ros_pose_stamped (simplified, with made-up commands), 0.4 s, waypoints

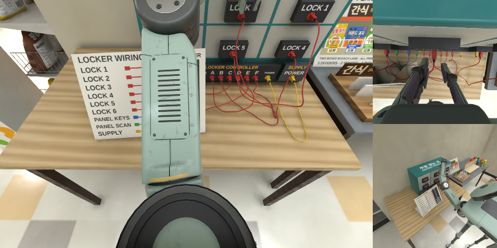R 840 -193 361, 24 -1 -97, 1 -100 1, 29. Base. Head 0 53. Camera 230 -1 562, 60 0 -80, 0 -100 0
pose: {position: {x: 0.8396, y: -0.1928, z: 0.3614}, orientation: {x: 0.993, y: 0.008, z: 0.119, w: 0.006}}
gripper: {position: 0.0291}
base: {forward: 0.0000, left: 0.0000, turn_left: 0.000}
head: {pan: -0.001, tilt: 0.929}

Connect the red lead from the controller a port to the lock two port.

pose: {position: {x: 0.7830, y: -0.1939, z: 0.3775}, orientation: {x: 0.967, y: 0.008, z: 0.239, w: 0.084}}
gripper: {position: 0.0300}
base: {forward: 0.0001, left: 0.0001, turn_left: 0.000}
